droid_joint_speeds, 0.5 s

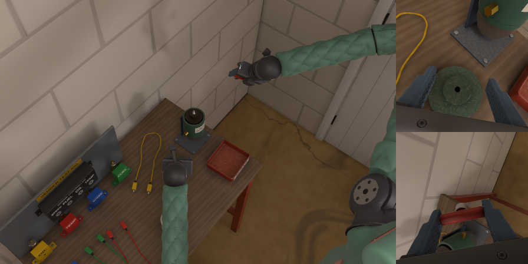R joints 34 108 -54 121 -126 46 -57, 576 -738 285, 53 -31 -79, -85 -21 -48, 55. L joints 50 -3 -71 79 -130 54 -5, 718 -428 81, 17 -68 -72, -97 -25 0, 70. Torso joints 796. Camera 424 311 1584, 15 -50 -85, -95 -30 1

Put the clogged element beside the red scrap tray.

[0.00, 0.00, 0.00, 0.00, 0.00, 0.00, 0.00, 0.59, 0.20, -0.11, 0.07, 0.06, 0.09, 0.22, 0.10, 0.40, 0.000]
